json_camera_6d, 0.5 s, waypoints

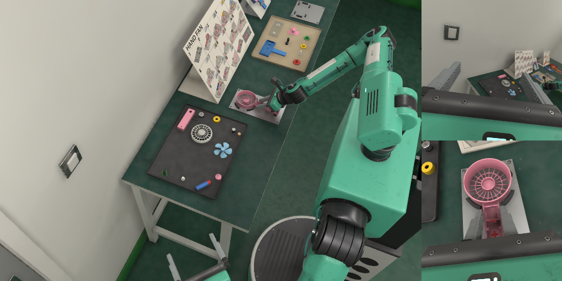R 228 -168 1890, -65 15 74, 39 -77 50, 30. L -49 281 1068, -41 -73 55, 90 -41 13, 110. Base. Camera 1526, 1 -54 -84
{"right": {"position": [0.228, -0.168, 1.890], "rotation": [-0.645, -0.620, -0.446, 0.394, -0.771, 0.501], "gripper": 0.030}, "left": {"position": [-0.049, 0.281, 1.068], "rotation": [-0.133, -0.548, -0.826, 0.903, -0.410, 0.126], "gripper": 0.110}, "base": [0.000, 0.000, 0.000]}

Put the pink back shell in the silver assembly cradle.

{"right": {"position": [0.228, -0.165, 1.895], "rotation": [-0.647, -0.616, -0.449, 0.392, -0.774, 0.497], "gripper": 0.028}, "left": {"position": [-0.049, 0.281, 1.068], "rotation": [-0.132, -0.547, -0.827, 0.903, -0.410, 0.127], "gripper": 0.110}, "base": [0.000, 0.000, 0.000]}
